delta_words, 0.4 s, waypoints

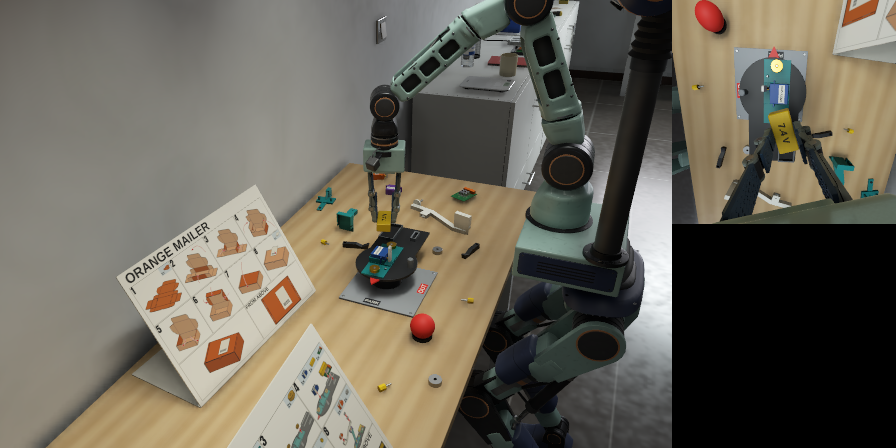R 88 702 1251, -1 100 -1, -99 0 13, 33. Base. Camera 865, -2 50 86, 100 4 0

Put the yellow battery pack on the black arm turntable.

R right 22 down 41 away 66 cw 16 close 33 B500500500
